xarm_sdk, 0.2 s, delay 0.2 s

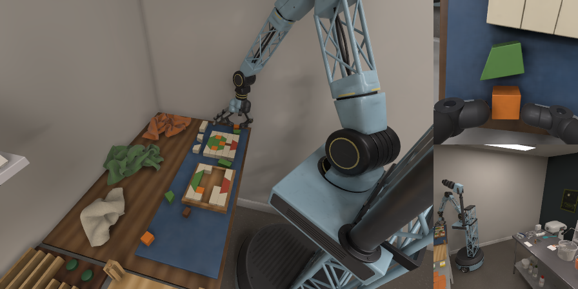R 622 -96 37, 3 2 -100, 75 66 4, 30, tips 0 -28 158, 30 125 157, 0 25 160, -30 125 157. Camera 16 606 687, 56 -51 -65, -66 -75 3
arm.set_servo_cartesian([622.4, -96.0, 36.7, 177.9, 0.3, 131.5])
arm.set_gripper_position(166)
arm.move_thumb(0.0, -27.8, 158.0)
arm.move_index(30.3, 124.7, 156.9)
arm.move_middle(0.0, 25.2, 159.8)
arm.move_ring(-30.3, 125.0, 156.7)

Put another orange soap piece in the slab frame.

arm.set_servo_cartesian([622.2, -95.9, 37.1, 177.9, 0.3, 131.5])
arm.set_gripper_position(113)
arm.move_thumb(0.0, -25.1, 158.0)
arm.move_index(30.3, 125.1, 157.2)
arm.move_middle(0.0, 20.2, 159.8)
arm.move_ring(-30.3, 125.4, 156.8)
